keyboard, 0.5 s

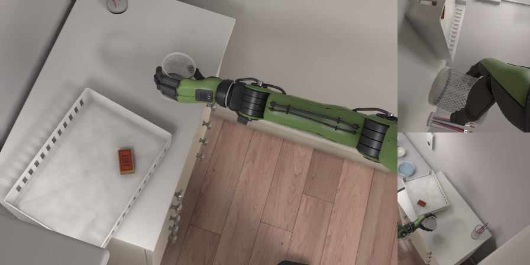R 23 1154 609, -45 41 80, -89 -15 -43, 70, tips 16 5 124, 21 90 125, 4 89 125, -13 88 122. Camera 1285, 6 93 37, 100 -7 0

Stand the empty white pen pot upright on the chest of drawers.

> d19 f59 w16 i7 q1 l4 x15
